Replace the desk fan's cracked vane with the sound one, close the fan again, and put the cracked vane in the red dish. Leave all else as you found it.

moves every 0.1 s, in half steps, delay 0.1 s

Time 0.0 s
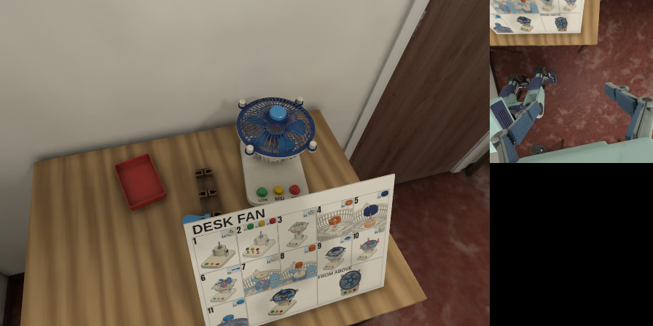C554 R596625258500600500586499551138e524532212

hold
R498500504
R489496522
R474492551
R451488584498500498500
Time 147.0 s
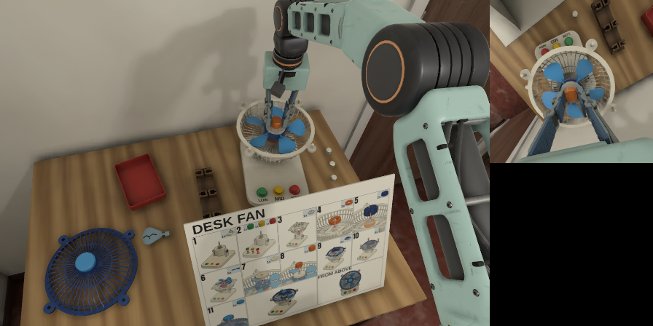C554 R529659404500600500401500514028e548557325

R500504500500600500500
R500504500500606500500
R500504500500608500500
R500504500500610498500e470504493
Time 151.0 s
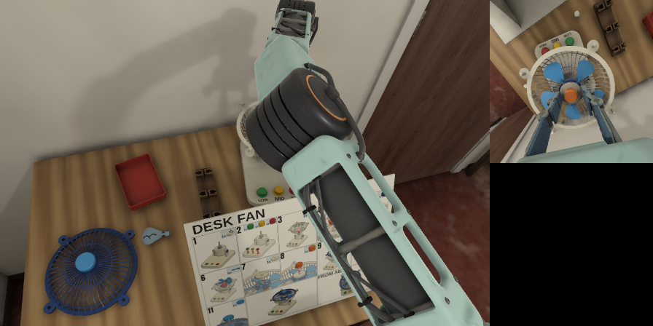C554 R529660404499600500400499499046e519571318

hold
hold
R500498500
R500480500
R494460498500496500520
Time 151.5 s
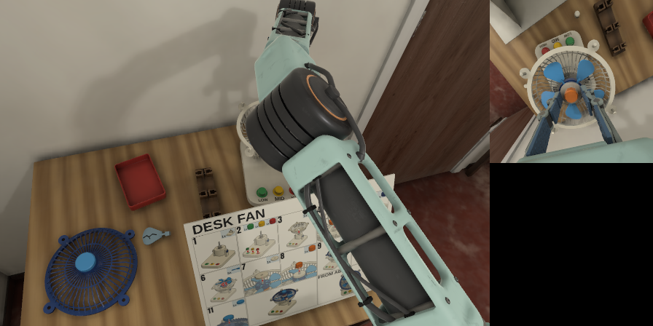C554 R529660404500600500400500499046e519570318

R471456479500480500500
R441468454500464500500
R418486437500450500500
R412502431500444500500
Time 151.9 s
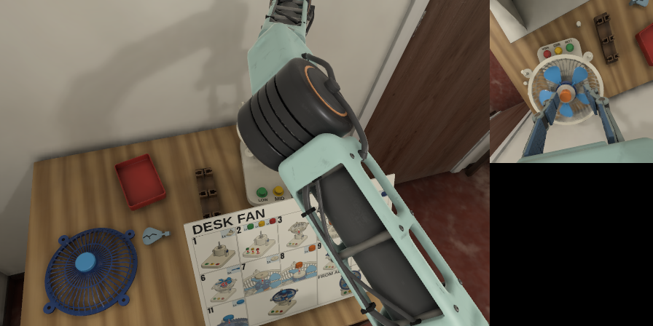C554 R521652397499600501402499480066e512561310

R410510429498440498500
R410512431498442498500e456482443
R412514431500444500500e458486447
R412516433500444502500
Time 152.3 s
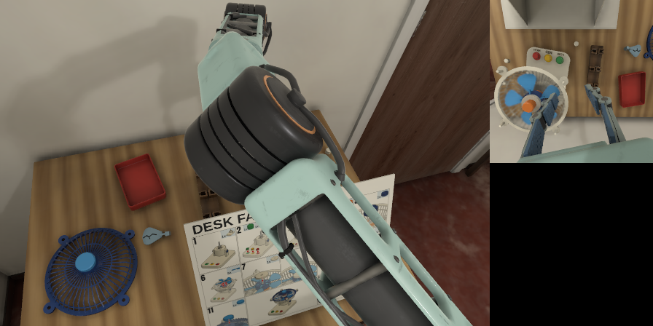C554 R501654382500600500421500439066e502556296

R410522429498442500500
R414524431498444500500
R412526433500442500500
R412528431500442500500
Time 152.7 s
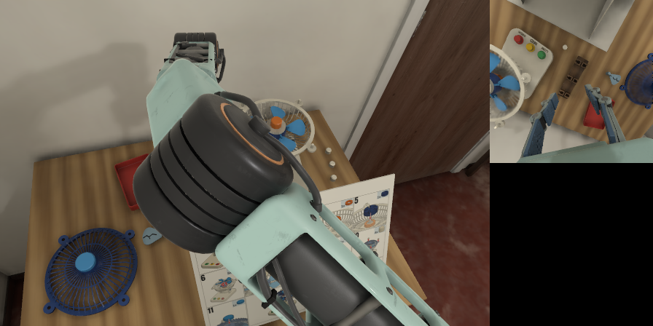C554 R481659367500600500455500411066e496554286

R412530431498444500500
R412530433498444500500e475512463
R414530433500444502500e475514463
R414530433500444502500
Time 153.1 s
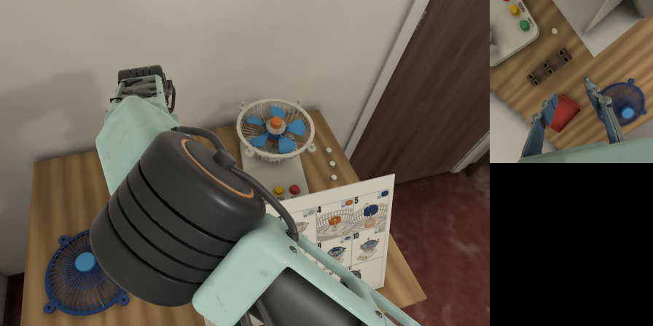C554 R461665352500600500497500400066e490556278

R412528431500444500500
R414528433500444500500
R412530431498442502500
R414530433498444502500
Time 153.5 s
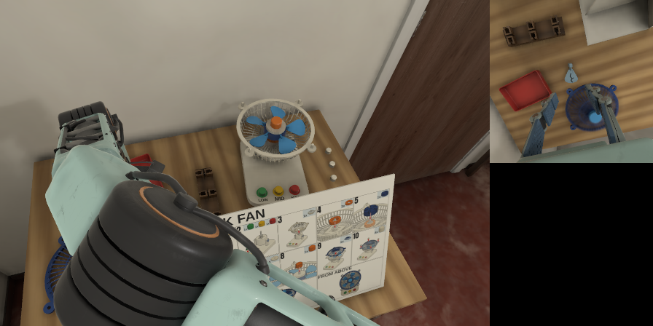C554 R442672336500600500540500408066e486562272

R418528437500448500500
R420526437500448500500
R438520450500460502500
R457514469500474502500
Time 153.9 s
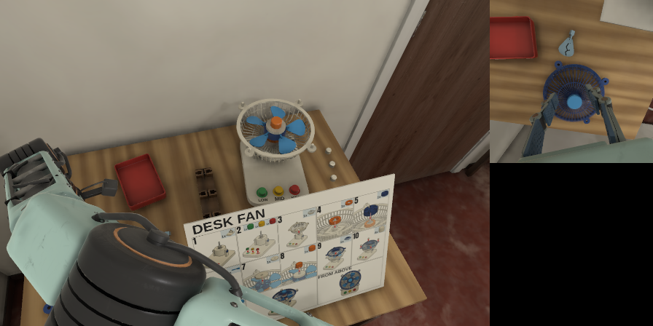C554 R424678322501600500573499431066e482570269

R478508485500486502500
hold
hold
hold
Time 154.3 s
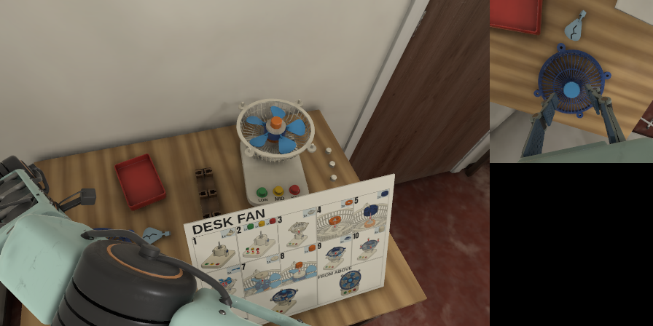C554 R420679320500600500579500438066e481572268

hold
hold
R500516500500500500490
R500532500
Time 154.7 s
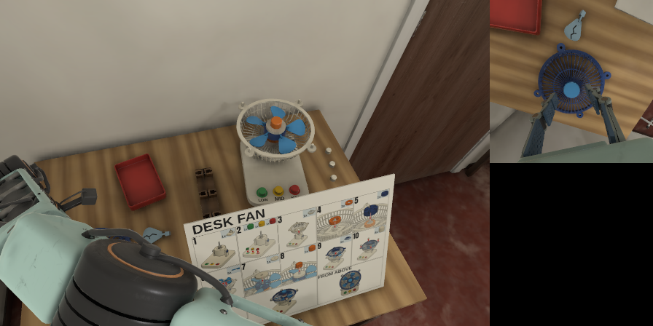C554 R420680320500600500578500438063e481573269

R500534500
R500524502
R500512500
R500504500
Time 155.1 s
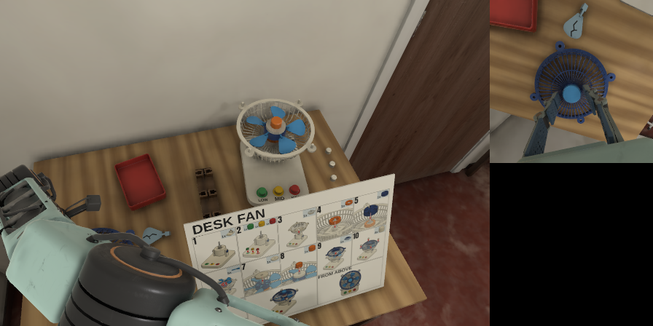C554 R420686320500600500578500438056e480576270

hold
R500500500500500500460
R500500500500500500460
R500500500500500500460
R500500500500500500460
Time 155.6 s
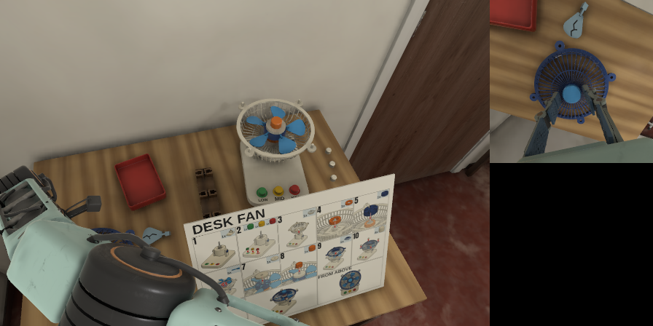C554 R420686320500600500578500438041e480576270

R500500500500500500490
R500500500500500500490
R500500500500500500490
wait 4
R500476500e498490492
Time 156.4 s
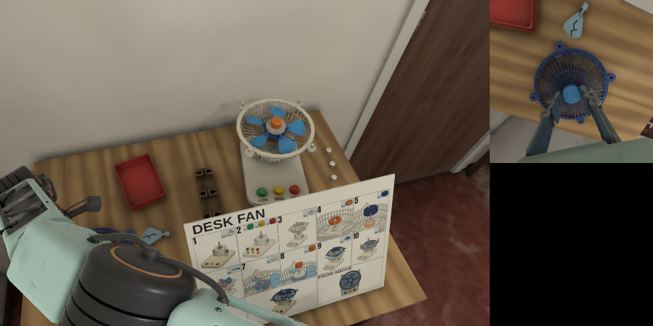C554 R420686320500600500578500438041e480576270

R502452502
R514428510
R531420523
R553426542
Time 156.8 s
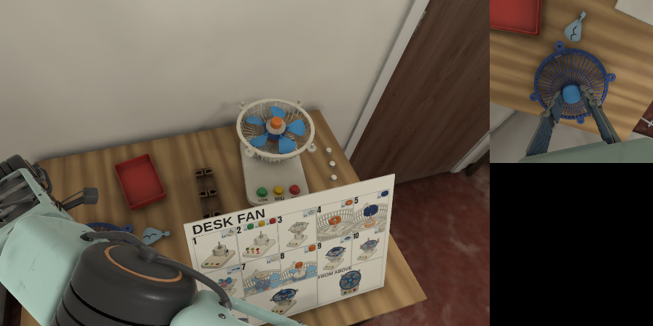C554 R422675321500600500578500438041e483566268

R572444556
R580458563
R580458563
R580458563
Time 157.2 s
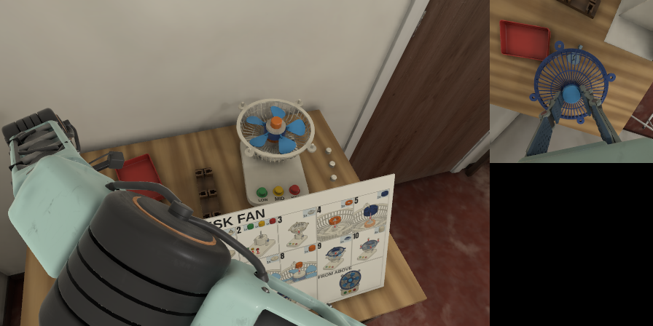C554 R438663334500600500578500438041e490554273

R580458563e529466525
R580460563e529470527
R582458565e533472531
R582458563e535474531
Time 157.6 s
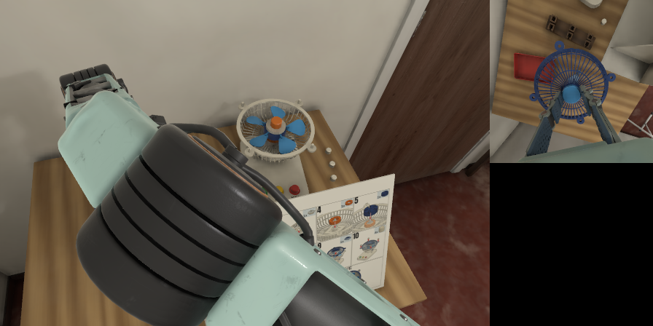C554 R456653348500600500578500438041e497546279

R584460563e535478533
R582464563e535482535
R582466567e535488539
R584474567e533494541
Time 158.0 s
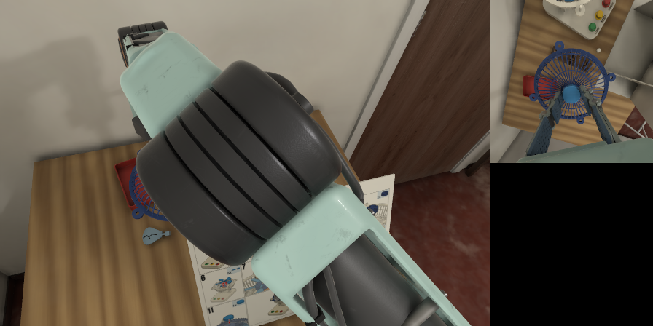C554 R474645362500600500578500438041e505542287

R584482567500500500500e533500543
R586490567
R590496569
R588500569
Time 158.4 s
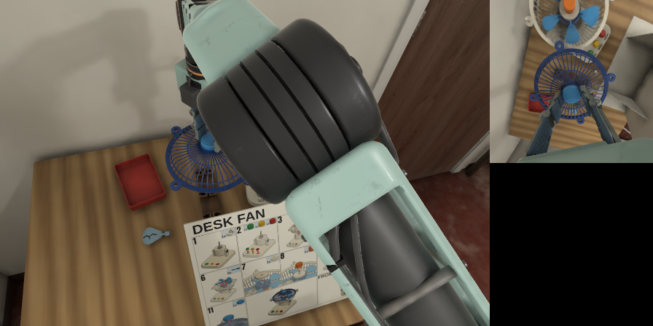C554 R494641377500600500578500438041e513543297

R586500567
R584500567
R586500567
R586502567
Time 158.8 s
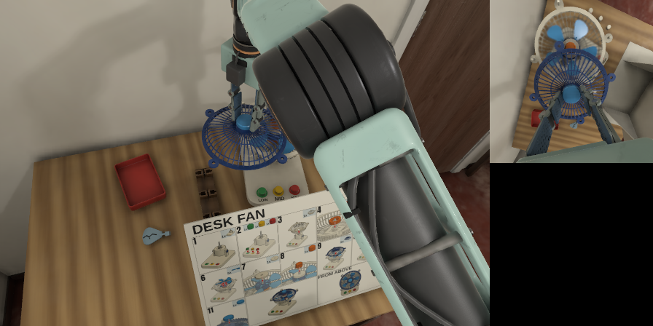C554 R513641391500600499578499438041e523548309

R580504561
R557512546
R535516527
R514512512
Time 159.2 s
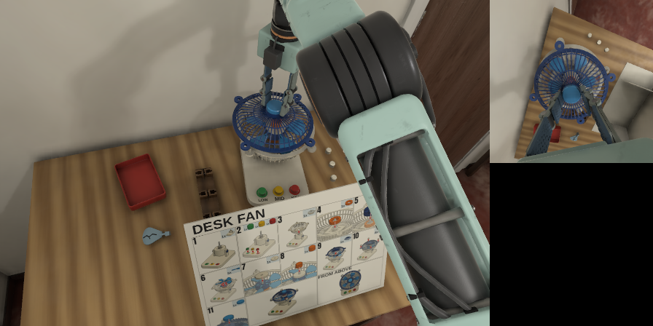C554 R528643403500600499578500438041e531555318

hold
hold
hold
hold
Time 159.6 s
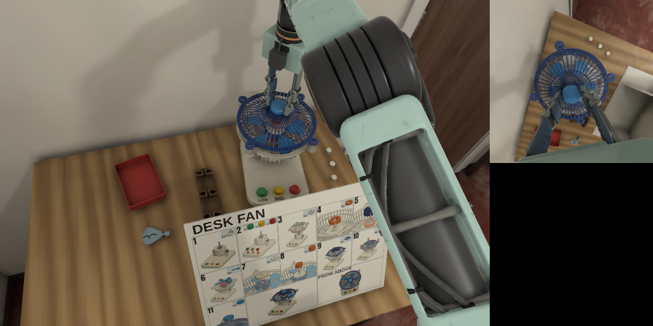C554 R529644404500600500578500438041e531555318

R500504500
R500512500
R500514500
R500510500
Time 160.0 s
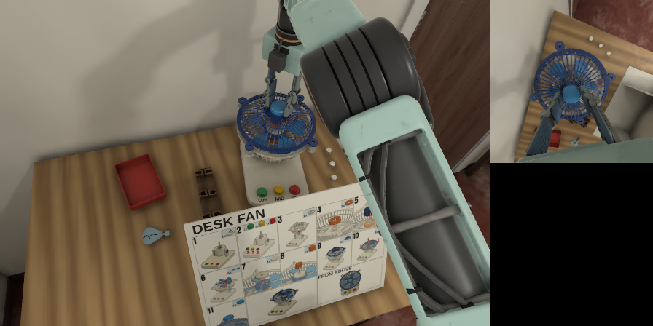C554 R529646404500600500578500438041e531556319

R500504498
hold
R500500500
hold
hold
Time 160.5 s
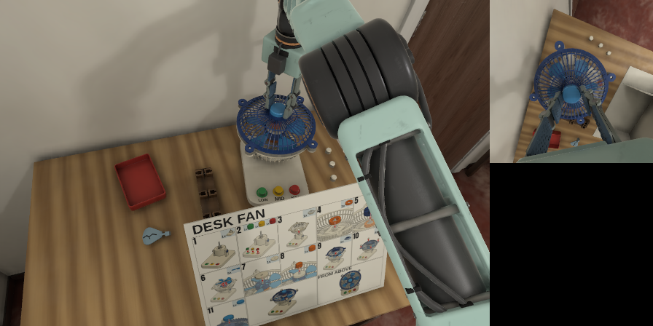C554 R529647404500600500578500438041e531556319

R500510500e494508502
R500520500e494512504
R500516500e496508502
hold
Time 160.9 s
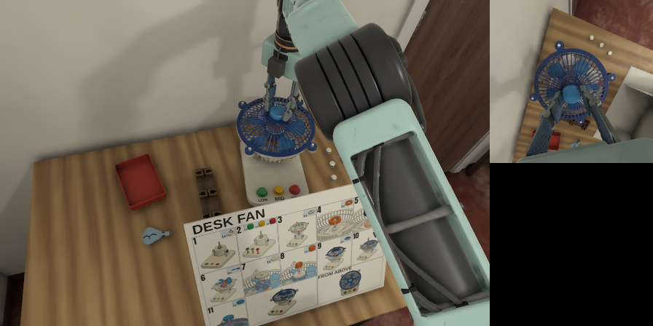C554 R529650404500600500578500438041e530558319

hold
R500500500
hold
hold
R500500500500498500515
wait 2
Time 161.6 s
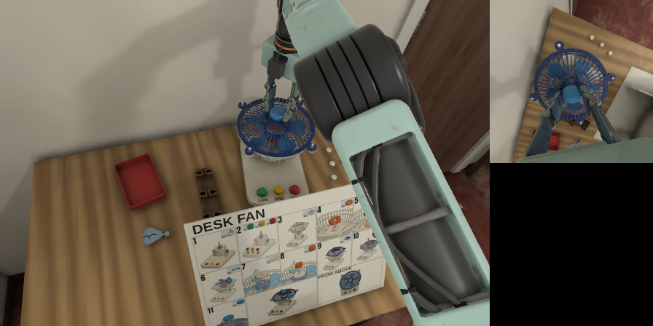C554 R529650404500600500579500439044e530558319

hold
hold
hold
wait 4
R500488500
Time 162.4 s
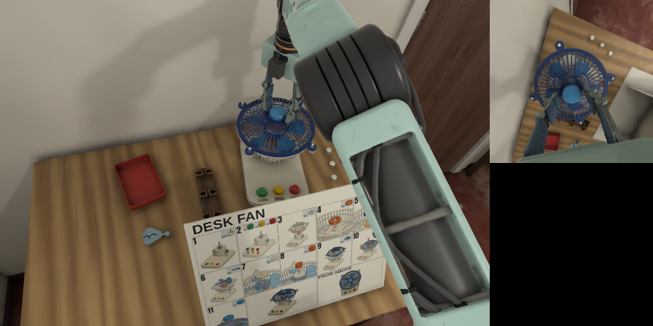C554 R529650404500600500579500439056e530558319

R500466498
R491462474500502500484
R476480435500504500500
R465500407500504500500
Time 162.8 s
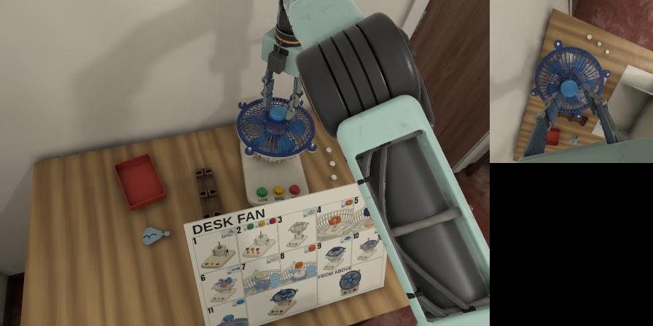C554 R527644398500600500578500437046e527549313

R463514395500506500500
R465526397498506500500
R465538397498504500500e466464439
R467554409498504500500e468482453
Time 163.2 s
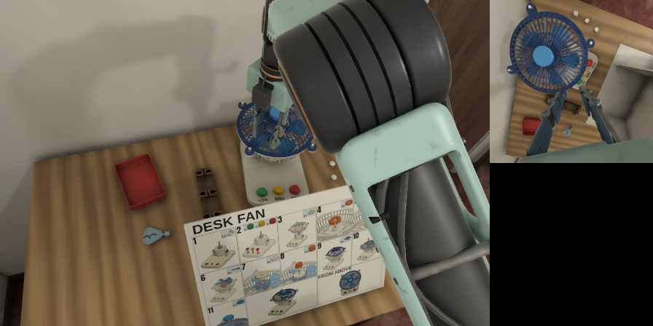C554 R519650375499600501576501435040e520537297

R471574419498504500500
R478588433498504498500
R480598445
R482600453500502500500
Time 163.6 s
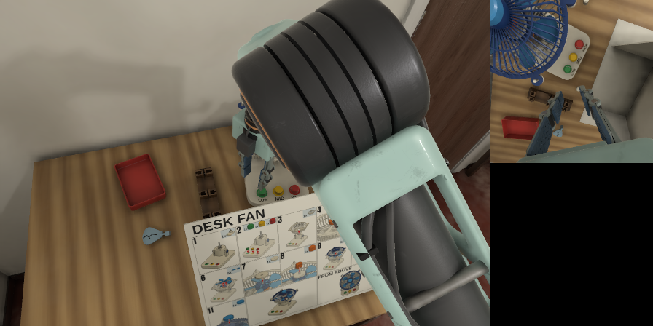C554 R513669359500600500574500433040e514540294

R487596460
R491582466500502500500
R493562478
R496540490
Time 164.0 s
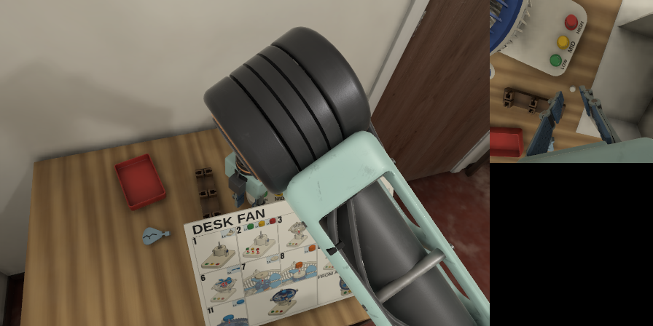C554 R510687352501600500573500432040e510547298

R498514498
hold
hold
hold
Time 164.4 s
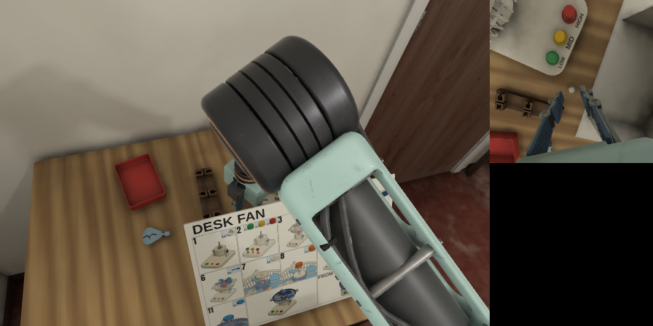C554 R510689352500600500573500432040e510548299

R500520500498500502488
R500538498
R502540498500502500500
R502528500
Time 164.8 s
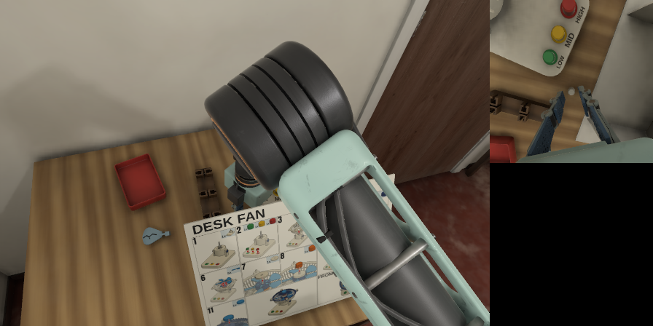C554 R510695352500600499572500431028e510553302

R498514500
hold
R500500500
R500500500500500500472
hold
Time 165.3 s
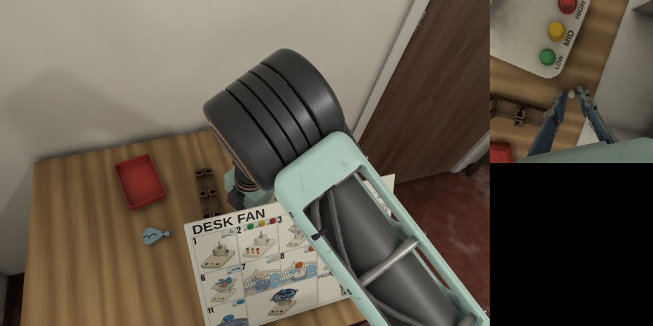C554 R510697351500600500572500431028e509554303

hold
hold
hold
hold
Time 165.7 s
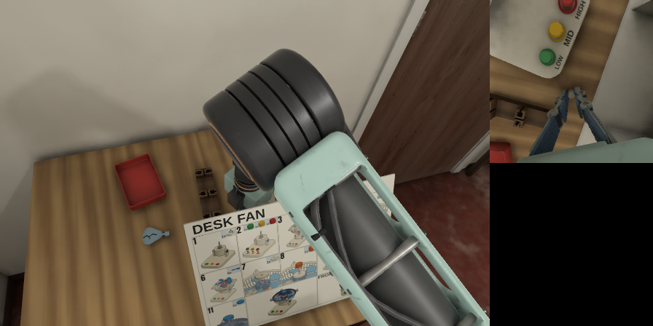C554 R510697352500600500572500431016e509554303

hold
hold
R500474502
R500446506
R501420516500498500500e503456470
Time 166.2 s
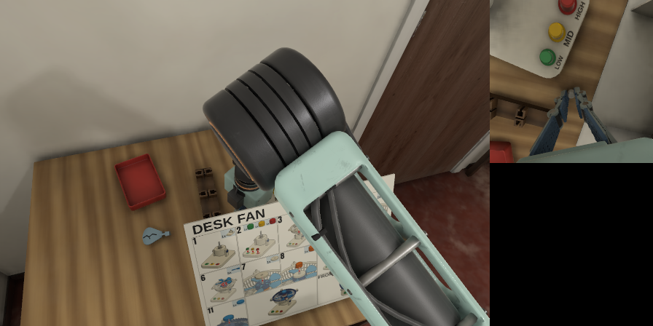C554 R510693352500600500572500431016e510550300

R503402528e507454468
R501394542498496500500e513458474
R502394552
R502400556500496500500
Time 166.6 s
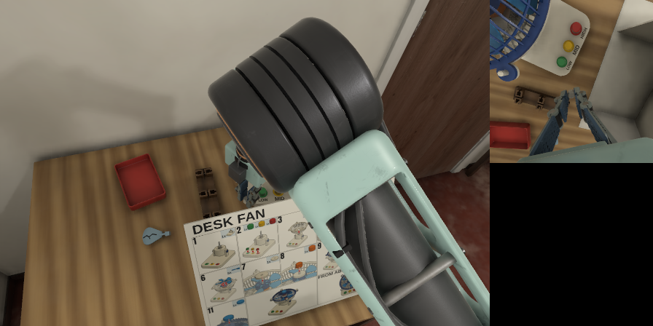C554 R511671359499600500574500433016e513540295

R502402558500494500500
R504412568500494500500
R505430576500494498500
R504454568500494498500
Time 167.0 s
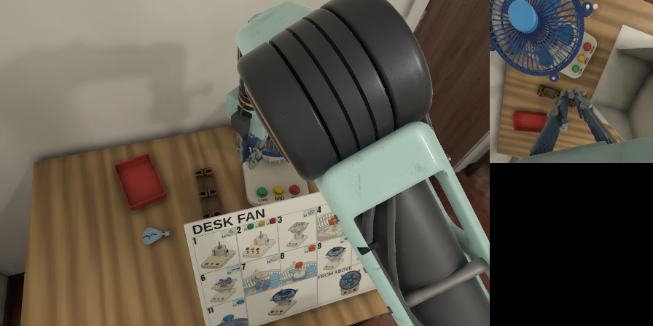C554 R511651373499600500577500436016e517539297

R502476550500496500500
R501490526
R500498508
hold
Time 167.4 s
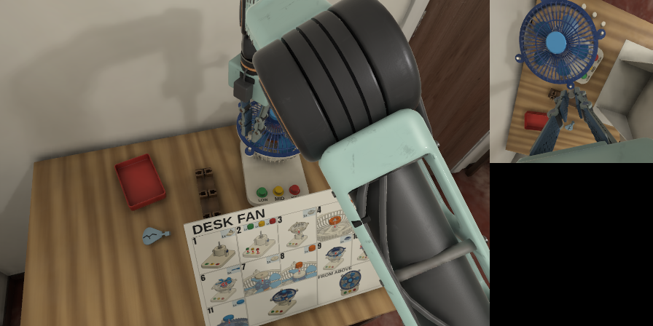C554 R512646382500600499578500438016e519542301

hold
hold
R498514500
R498528500
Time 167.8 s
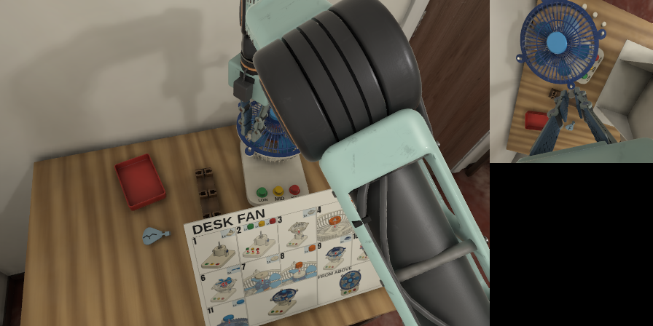C554 R512646382500600500578500437016e519542302

R498538502
R500540500
R500536500
R500530500
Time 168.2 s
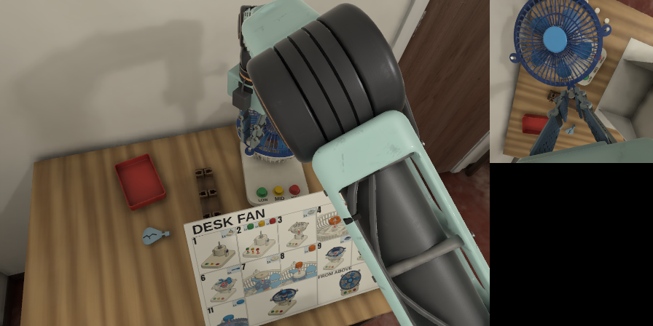C554 R511654382500600500578500437016e518546304

R500522500
R500514500
hold
R500502500
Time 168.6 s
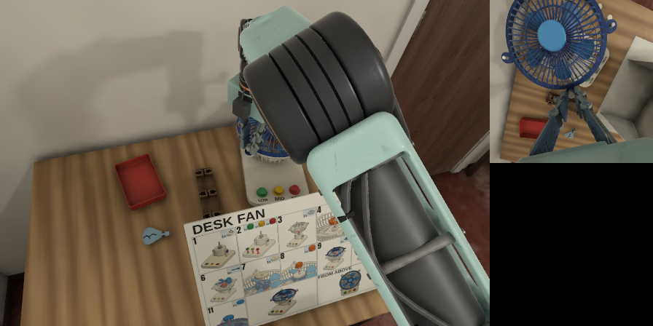C554 R511659382500600500578500437016e517547305

hold
hold
R500512500
R500522500
R500528500e490516504
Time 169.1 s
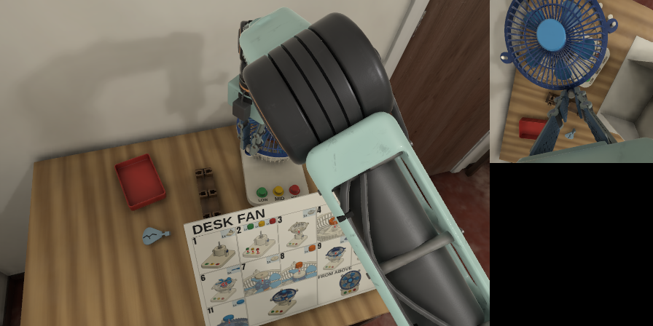C554 R511659382500600500578500437016e517548305

R498536500
hold
R498536500
hold
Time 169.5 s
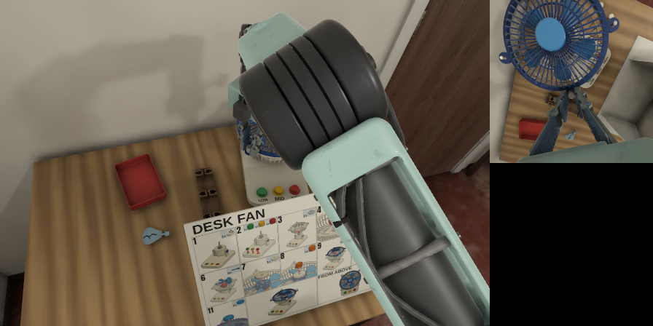C554 R512660382500600500578501437016e516549305

hold
R498522500
R498514500
R498506500
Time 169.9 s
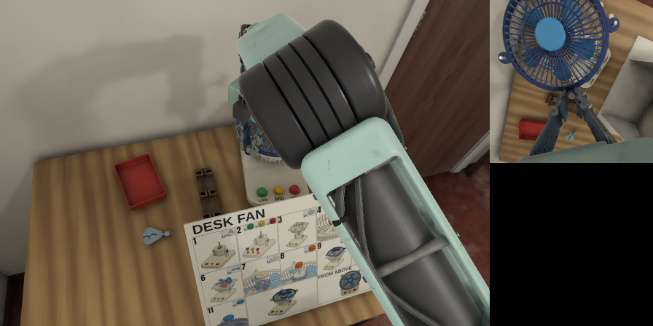C554 R512660382500600500578500437016e516549305

R498498500
hold
hold
hold
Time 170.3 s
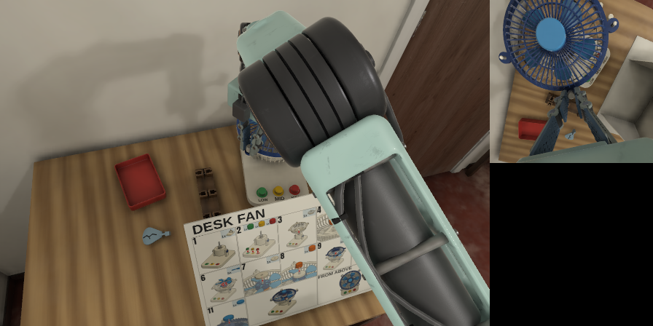C554 R511660382500600500578500437016e516548305

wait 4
R498500500
hold
hold
R498494500
R498490500
R498496500
